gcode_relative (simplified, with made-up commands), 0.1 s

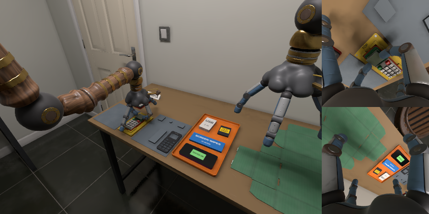R 624 -267 1045, 0 0 -100, 0 100 0, 195, tips 0 -110 179, 109 0 179, 0 109 179, -109 0 179. L 601 328 826, 3 5 -100, 5 -100 -5, 37, tips 0 28 163, 140 0 162, 0 -29 163, -140 0 163. Base. Camera 105 -255 1358, 64 55 -53, 63 -78 -5

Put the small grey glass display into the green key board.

T2 G91 G1 X0.0 Y-0.2 Z-1.6 A-0.1 B-0.4 C0.0 S34.6
